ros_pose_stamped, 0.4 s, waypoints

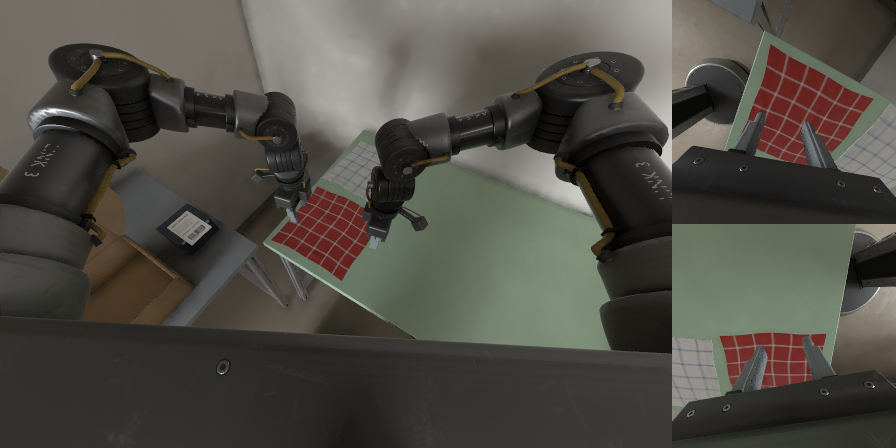R 436 -90 955, -1 0 -100, -96 29 1, 50. L 509 133 955, 0 -1 -100, 96 -29 0, 50. Base. Head 3 58. Camera 118 4 1514, 53 3 -85, 5 -100 0
right_pose: {position: {x: 0.4355, y: -0.0902, z: 0.9548}, orientation: {x: 0.596, y: -0.803, z: -0.001, w: 0.003}}
right_gripper: {position: 0.0500}
left_pose: {position: {x: 0.5086, y: 0.1332, z: 0.9554}, orientation: {x: 0.803, y: 0.595, z: -0.002, w: 0.002}}
left_gripper: {position: 0.0504}
base: {forward: 0.0000, left: 0.0000, turn_left: 0.000}
head: {pan: 0.051, tilt: 1.012}

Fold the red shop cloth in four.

right_pose: {position: {x: 0.4933, y: -0.0571, z: 0.8788}, orientation: {x: 0.519, y: -0.855, z: -0.002, w: -0.001}}
left_pose: {position: {x: 0.6050, y: 0.1502, z: 0.8790}, orientation: {x: 0.855, y: 0.519, z: 0.001, w: -0.001}}
head: {pan: 0.048, tilt: 1.012}
